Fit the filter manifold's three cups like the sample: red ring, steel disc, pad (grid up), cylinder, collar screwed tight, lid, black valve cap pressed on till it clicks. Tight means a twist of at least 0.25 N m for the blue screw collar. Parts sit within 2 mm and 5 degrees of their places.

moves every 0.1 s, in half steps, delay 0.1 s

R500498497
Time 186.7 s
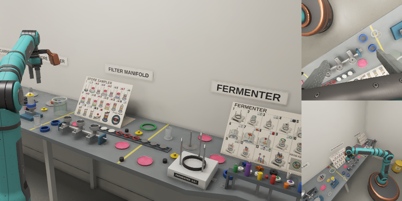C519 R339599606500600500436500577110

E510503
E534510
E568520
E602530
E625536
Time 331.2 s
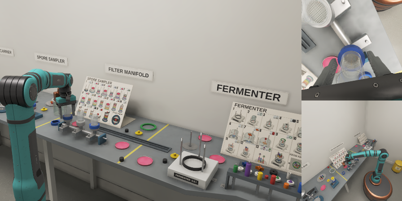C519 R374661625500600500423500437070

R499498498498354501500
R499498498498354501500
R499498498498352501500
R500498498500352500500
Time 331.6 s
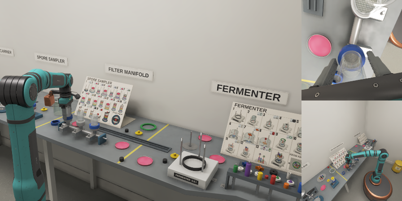C519 R374661625500600500503500400070

R500496498500352500500
R501496498500352500500
R501496498500352500500
R500498497500370500500
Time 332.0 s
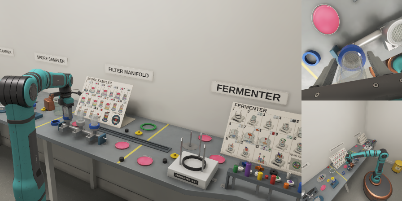C519 R374661625500600500575500434070

R500498497500412500500
R498498496500454500460
R499498498500484500460
R500498498500496500460
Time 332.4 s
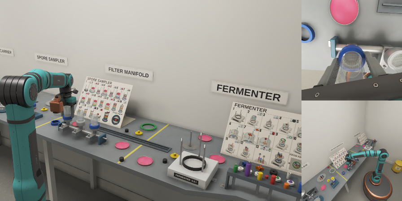C519 R374661625500600500597500477058

R500498498500500500490
R500498498500518500490
R500498498500560500490
R500498498500604500500
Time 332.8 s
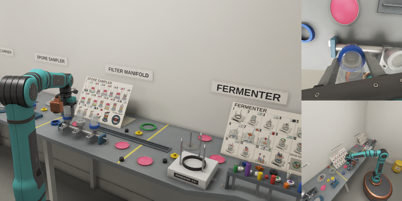C519 R374661625500600500597500474058

R499498498500634500500
R499498498500644500500
R499498498500646500500
R498498499500648500500
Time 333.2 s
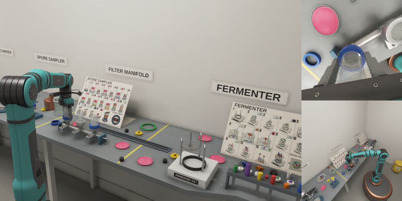C519 R374661625500600500557500418058

R499498497500648500500
R499498497500648500500
R498498498500648500500
R500498498500648500500
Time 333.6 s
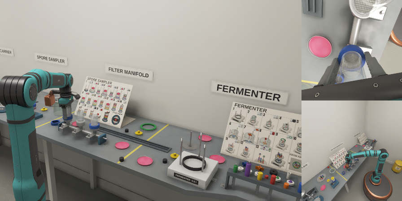C519 R374661625500600500480500402058

R499498498500648500500
R499498498500648500500
R499498498500646500500
R500498497502646501500
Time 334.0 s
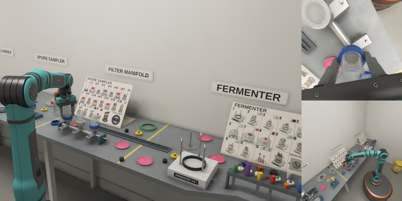C519 R374661625500600500415500448058

R499498497502648501500
R499498498502648500500
R498498498500648502500
R498498498500648502500
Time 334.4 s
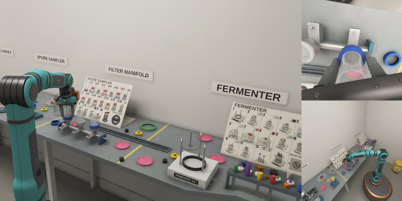C519 R374662625500600500403500526058

R499498498501648502500
R499498498503648501500
R499498499503648500500
R499498497503648499500
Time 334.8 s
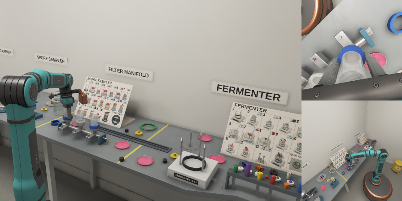C519 R374662625500600499453501588058

R499498497502648501500
R498498498502648500500
R498498498502646500500
R500498498502646500500
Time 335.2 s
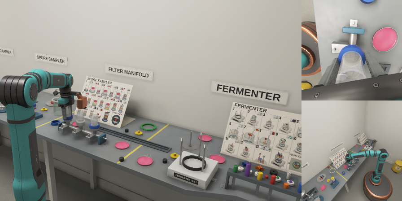C519 R374662625500600499532501595058

R499498498502648499500
R499498498502646499500
R499498499501616499500
R499498497501572498500
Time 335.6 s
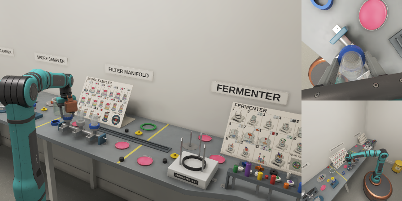C519 R374662625500600499586501551058

hold
hold
hold
hold
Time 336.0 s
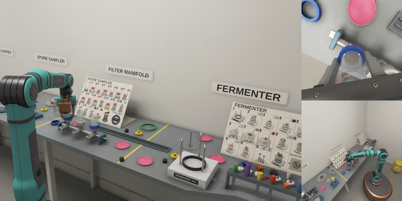C519 R374662625499600499598501522058

R498498498500498498512
hold
hold
hold
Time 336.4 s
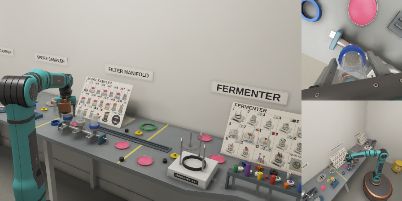C519 R374662625500600499598500522070

R500496498500486500500
R500496498500446500500
R500496498500402500500
R501496498500370500500
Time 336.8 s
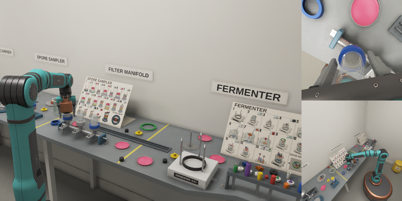C519 R374662625500600499594500535070

R499496497502358501500
R500496497500354500500
R500498497500352500500
R501498497502352499500
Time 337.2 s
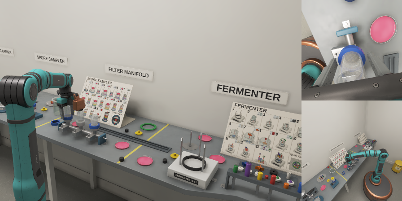C519 R374662625500600500551500586070

R499498498502352499500
R499496496502352500500
R498496496500352500500
R499496498500352500500
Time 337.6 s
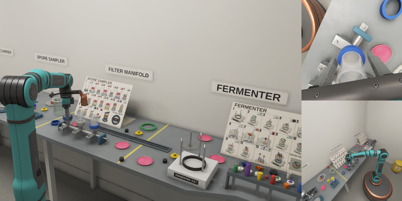C519 R374662625500600500463500593070

R499496497500354500500
R500496497500354500500
R500496497500354500500
R501496497500352500500
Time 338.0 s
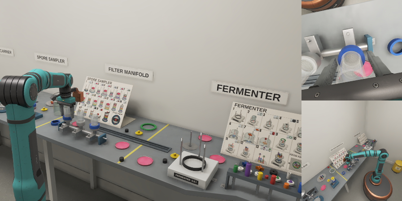C519 R374661625500600500407500537070

R501496498501352502500
R500498498500352502500
R500498498500352502500
R499498497500352500500
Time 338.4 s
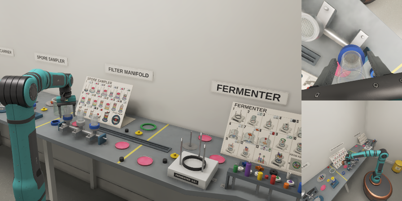C519 R374661625500600500409500457070

R499498497500352500500
R500496497500352500500
R500496497500352500500
R501496497500354500500
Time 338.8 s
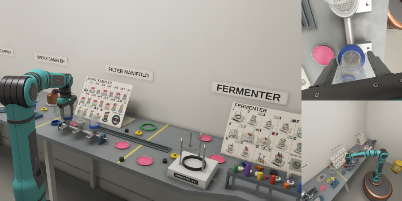C519 R374661625500600500469500405070

R500498498500354500500
R500498498500354500500
R500498498500352500500
R499498497500352500500
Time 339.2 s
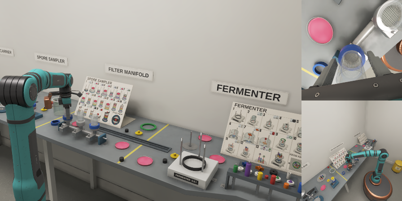C519 R374661625500600500548500412070

R499498497500352500500
R500498497499380499500
R501498497499424498460
R499496498499466498460
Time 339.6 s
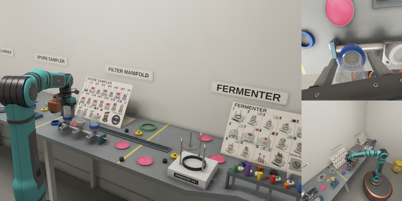C519 R374661625500600500595500469070

R499496498500492500460
R500496498500500500490
R500496498500502500490
R500496498500528500490
R500496498500572500500
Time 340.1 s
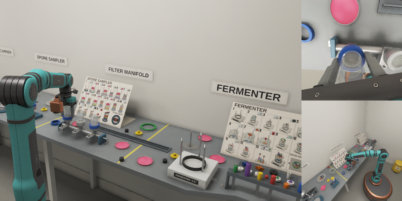C519 R374661625500600500597500477058

R500496498500614500500
R499496498500638500500
R499496498500646500500
R499496498500648500500
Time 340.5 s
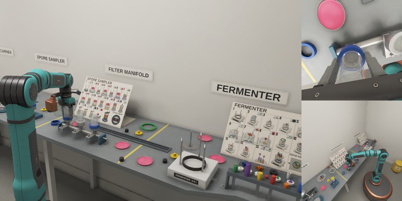C519 R374661625500600500575500434058

R498496499500648500500
R499496497500648500500
R499496498500648500500
R498496498500648500500
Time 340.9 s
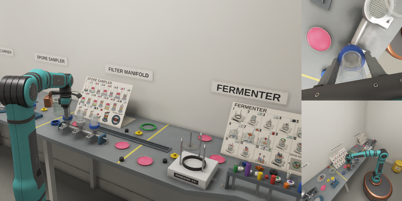C519 R374662625500600500514500401058

R500496498500646500500
R499496498500646500500
R499496498500648500500
R499496499500648500500
